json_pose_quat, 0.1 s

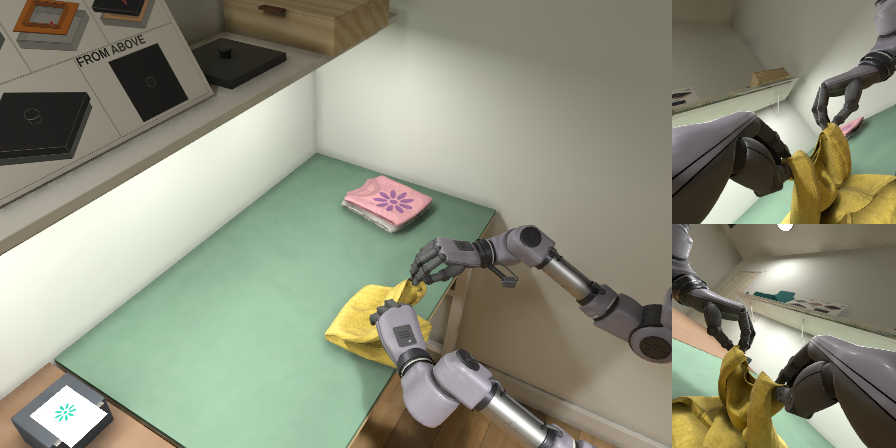R 577 -69 128, 55 53 -65, 47 45 76, 0, tips 15 47 121, 21 58 126, 5 56 125, -11 51 122, -29 52 109. L 575 63 127, 55 -52 -65, -48 44 -76, 0, tips 15 -45 121, 21 -58 125, 5 -55 124, -11 -51 122, -29 -53 109. Base. Camera 290 749 938, 41 -67 -61, -85 -53 1
{"right": {"position": [0.577, -0.069, 0.128], "rotation": [0.163, 0.357, 0.836, 0.384], "gripper": 0.000, "thumb": [0.015, 0.047, 0.121], "index": [0.021, 0.058, 0.126], "middle": [0.005, 0.056, 0.125], "ring": [-0.011, 0.051, 0.122], "little": [-0.029, 0.052, 0.109]}, "left": {"position": [0.575, 0.063, 0.127], "rotation": [0.165, -0.363, 0.833, -0.383], "gripper": 0.000, "thumb": [0.015, -0.045, 0.121], "index": [0.021, -0.058, 0.125], "middle": [0.005, -0.055, 0.124], "ring": [-0.011, -0.051, 0.122], "little": [-0.029, -0.053, 0.109]}, "base": [0.000, 0.000, 0.000]}

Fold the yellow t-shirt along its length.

{"right": {"position": [0.569, -0.068, 0.118], "rotation": [0.186, 0.368, 0.812, 0.412], "thumb": [0.019, 0.066, 0.111], "index": [0.020, 0.040, 0.119], "middle": [0.005, 0.049, 0.122]}, "left": {"position": [0.568, 0.064, 0.117], "rotation": [0.189, -0.373, 0.810, -0.411], "thumb": [0.018, -0.064, 0.111], "index": [0.020, -0.041, 0.118], "middle": [0.005, -0.049, 0.121], "ring": [-0.011, -0.052, 0.122], "little": [-0.030, -0.054, 0.109]}}
